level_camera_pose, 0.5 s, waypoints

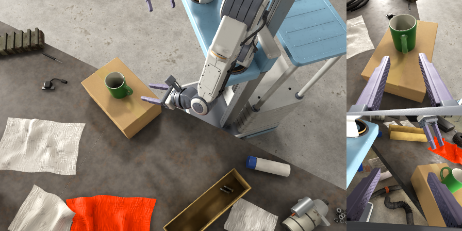R -46 703 726, 26 45 -85, -92 -16 -36, 80. L -94 799 409, -76 51 40, 46 0 89, 48. Camera 1066, 0 93 37, 100 0 0
R488676432526545415408484464080 L476700352424551540546500589048

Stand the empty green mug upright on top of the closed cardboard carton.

done
